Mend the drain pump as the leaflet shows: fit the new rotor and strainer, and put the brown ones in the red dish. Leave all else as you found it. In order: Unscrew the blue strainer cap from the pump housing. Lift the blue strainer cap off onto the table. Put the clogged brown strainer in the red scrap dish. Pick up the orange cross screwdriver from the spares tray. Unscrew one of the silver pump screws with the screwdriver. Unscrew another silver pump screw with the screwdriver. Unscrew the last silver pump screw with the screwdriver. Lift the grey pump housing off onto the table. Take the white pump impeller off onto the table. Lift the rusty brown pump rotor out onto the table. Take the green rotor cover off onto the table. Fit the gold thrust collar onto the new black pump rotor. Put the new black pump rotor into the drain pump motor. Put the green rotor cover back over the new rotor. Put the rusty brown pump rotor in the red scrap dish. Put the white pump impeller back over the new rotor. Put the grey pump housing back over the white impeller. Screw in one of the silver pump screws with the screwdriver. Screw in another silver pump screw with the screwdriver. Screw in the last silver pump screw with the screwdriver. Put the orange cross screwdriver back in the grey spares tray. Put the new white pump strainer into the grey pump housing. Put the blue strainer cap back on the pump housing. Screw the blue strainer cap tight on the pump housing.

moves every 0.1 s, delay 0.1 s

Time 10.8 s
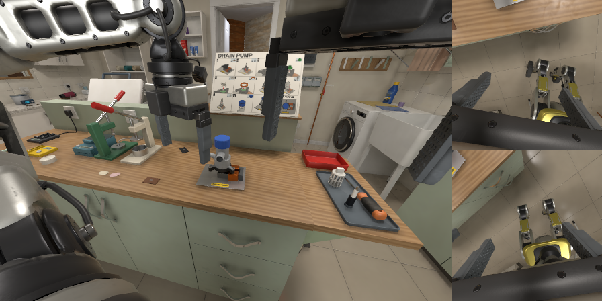C529 R525518281500600500580500440110e574477230 L479539318500600500580500440110e409497302 E537529

hold
R500498500 L500497500
R500491500e500491500 L500491500e500491500
R500483500e500482500 L500483500e500483500
R500477500e500478500 L500477500e500478500
R500474500e499478500 L500474500e501477499
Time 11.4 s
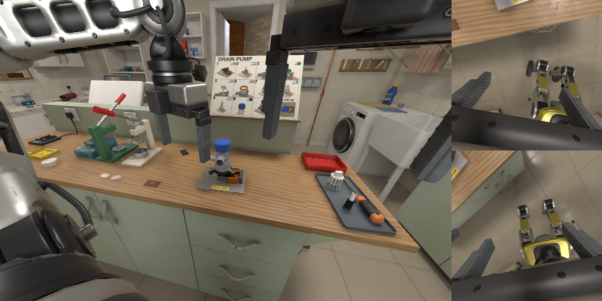C529 R525518281500600500580500440110e574476230 L479538318500600500580500440110e409496302 E537529

R500475500e499479500 L500476500e501477499
R500479500e500480500 L500479500e500479500
R500481500e500480500 L500481500e500480500
R500481500e500480500 L500481500e500480500
R500484500e501480500 L500484500e499482501
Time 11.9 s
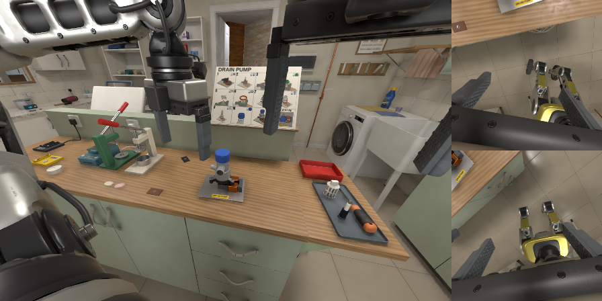C529 R525517281500600500580500440110e574477229 L479537318500600500580500440110e410497302 E537529

R500492500e502486500 L500491500e499488502
hold
hold
L500500500
hold
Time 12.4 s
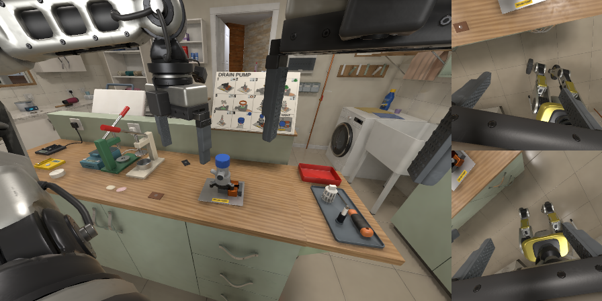C529 R525519281500600500580500440110e574477230 L479539318500600500580500440110e409497302 E537529

hold
B500500505
B500500516
B500500529
L499500500 B500500542
R499500500 B500500554
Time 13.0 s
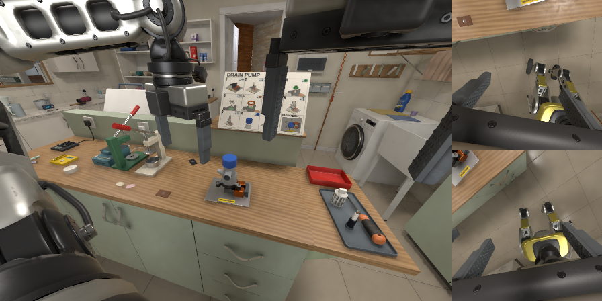C529 R525519281500600500580500440110e574477230 L478539318500600500580500440110e409497302 E537529

L499500500 B500500563
B500500569
R499499500 B500500572
B500500573
B500500570
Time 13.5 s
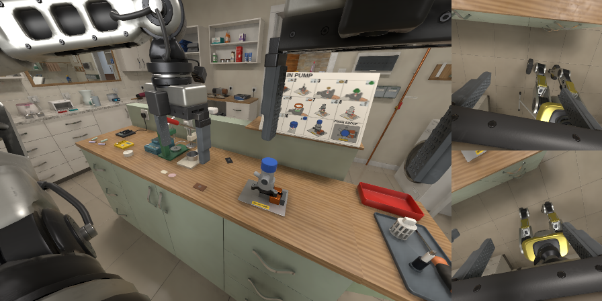C529 R525518281500600500580500440110e574476227 L478539318500600500580500440110e411497305 E537529

B500500565
B500500557
B500500547
B500500535
R501500500 B500500521
